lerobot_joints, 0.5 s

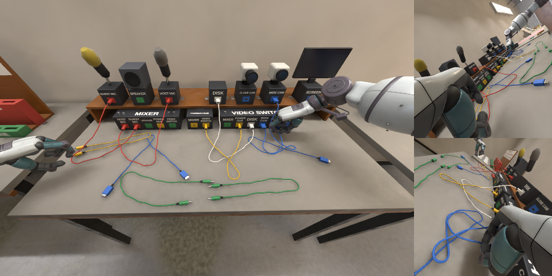R joints 125 66 -102 93 127 -56 -70, 734 -345 32, 7 5 -100, 16 98 6, 0, tips 24 53 133, 27 70 135, 9 55 79. L joints 123 104 -106 107 159 -45 -90, 550 510 67, 32 -39 -86, -54 68 -50, 9, tips 24 -37 133, 26 -79 136, 8 -54 93. Torso joints 329. Base. Head 0 45. Camera 247 0 481, 71 0 -71, 0 -100 0
{"right_j1.pos": 125.2, "right_j2.pos": 66.1, "right_j3.pos": -102.2, "right_j4.pos": 92.6, "right_j5.pos": 127.0, "right_j6.pos": -56.0, "right_j7.pos": -70.3, "right_grip.pos": 0, "right_thumb_x.pos": 24.4, "right_thumb_y.pos": 53.1, "right_thumb_z.pos": 133.4, "right_index_x.pos": 27.2, "right_index_y.pos": 70.4, "right_index_z.pos": 134.9, "right_middle_x.pos": 9.0, "right_middle_y.pos": 55.4, "right_middle_z.pos": 78.7, "left_j1.pos": 122.8, "left_j2.pos": 103.8, "left_j3.pos": -105.7, "left_j4.pos": 107.4, "left_j5.pos": 158.6, "left_j6.pos": -44.8, "left_j7.pos": -90.3, "left_grip.pos": 7, "left_thumb_x.pos": 23.8, "left_thumb_y.pos": -37.3, "left_thumb_z.pos": 133.5, "left_index_x.pos": 26.1, "left_index_y.pos": -79.3, "left_index_z.pos": 135.6, "left_middle_x.pos": 8.3, "left_middle_y.pos": -53.9, "left_middle_z.pos": 93.0, "t1.pos": 329.4, "forward.pos": 0.0, "left.pos": 0.0, "turn_left.pos": 0.0, "pan.pos": 0.0, "tilt.pos": 45.0}

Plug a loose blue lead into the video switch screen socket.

{"right_j1.pos": 120.6, "right_j2.pos": 67.7, "right_j3.pos": -98.6, "right_j4.pos": 90.9, "right_j5.pos": 135.6, "right_j6.pos": -55.6, "right_j7.pos": -78.4, "right_grip.pos": 0, "right_thumb_x.pos": 25.3, "right_thumb_y.pos": 60.4, "right_thumb_z.pos": 129.3, "right_index_x.pos": 28.2, "right_index_y.pos": 64.0, "right_index_z.pos": 131.7, "right_middle_x.pos": 8.9, "right_middle_y.pos": 55.4, "right_middle_z.pos": 78.6, "left_j1.pos": 122.8, "left_j2.pos": 103.8, "left_j3.pos": -105.7, "left_j4.pos": 107.4, "left_j5.pos": 158.6, "left_j6.pos": -44.8, "left_j7.pos": -90.3, "left_grip.pos": 7, "left_thumb_x.pos": 23.8, "left_thumb_y.pos": -36.9, "left_thumb_z.pos": 133.7, "left_index_x.pos": 25.6, "left_index_y.pos": -79.3, "left_index_z.pos": 135.6, "left_middle_x.pos": 8.0, "left_middle_y.pos": -54.0, "left_middle_z.pos": 92.2, "t1.pos": 329.4, "forward.pos": 0.1, "left.pos": 0.0, "turn_left.pos": 0.0, "pan.pos": 0.0, "tilt.pos": 45.0}
